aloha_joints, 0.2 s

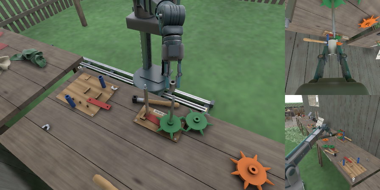R joints -38 102 124 148 -8 -60 11, 750 515 1059, 60 32 -73, -47 88 0, 23. Torso joints 583. Base. Camera 1124 645 1465, -53 -38 -76, -51 86 -7
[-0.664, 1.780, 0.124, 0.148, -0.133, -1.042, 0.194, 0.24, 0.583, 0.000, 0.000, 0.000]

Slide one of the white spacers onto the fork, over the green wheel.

[-0.666, 1.759, 0.130, 0.154, -0.119, -1.012, 0.171, 0.00, 0.583, 0.000, 0.000, 0.000]
